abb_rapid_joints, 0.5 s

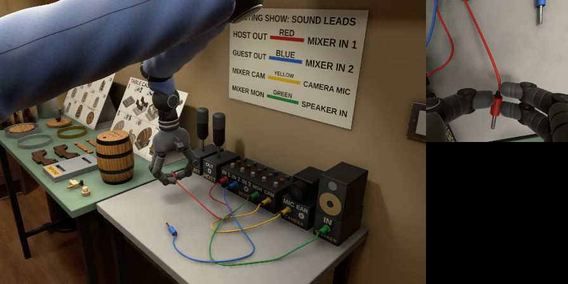R joints 110 11 -119 104 -62 9 17, 723 56 74, 7 -1 -100, -96 28 -7, 7, tips 0 -15 158, 15 13 160, -15 15 160. Torso joints 705. Camera 195 -773 595, 59 72 -37, 77 -63 0
MoveAbsJ [110.0,11.4,-119.2,104.2,-61.7,8.6,17.4], vmax, fine, tool0;
g_MoveTo 6.5;
Set_thumb [0.0,-15.1,157.7];
Set_index [15.2,13.0,160.1];
Set_middle [-15.2,14.7,159.8];
Set_torso [704.8];

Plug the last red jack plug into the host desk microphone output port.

MoveAbsJ [105.8,10.1,-115.2,95.4,-67.0,10.6,48.7], vmax, fine, tool0;
g_MoveTo 0.0;
Set_thumb [0.0,-10.7,155.7];
Set_index [15.2,9.5,158.3];
Set_middle [-15.2,10.0,157.6];
